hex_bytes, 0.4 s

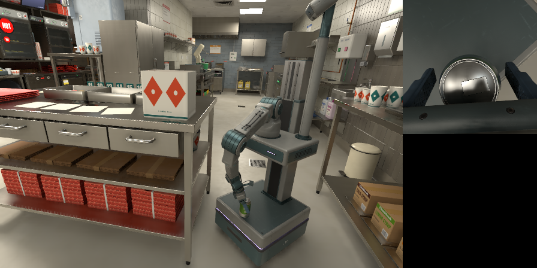R 303 843 1060, 45 89 -3, -7 1 -100, 95. Camera 1171, 1 34 94, 100 -2 0

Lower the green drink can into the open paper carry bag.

7E78067F880080080080A
